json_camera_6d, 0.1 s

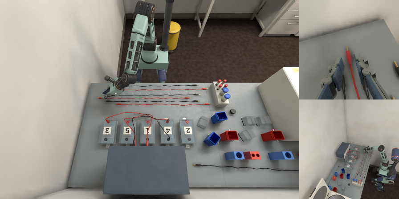R -315 -33 947, -71 31 64, -1 -90 43, 27. Base. Camera 889, 0 -44 -90
{"arm": {"position": [-0.315, -0.033, 0.947], "rotation": [-0.708, -0.304, -0.638, -0.005, -0.901, 0.435], "gripper": 0.027}, "base": [0.000, 0.000, 0.000]}

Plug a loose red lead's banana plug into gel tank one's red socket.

{"arm": {"position": [-0.318, -0.032, 0.949], "rotation": [-0.708, -0.304, -0.637, -0.004, -0.901, 0.434], "gripper": 0.023}, "base": [0.000, 0.000, 0.000]}
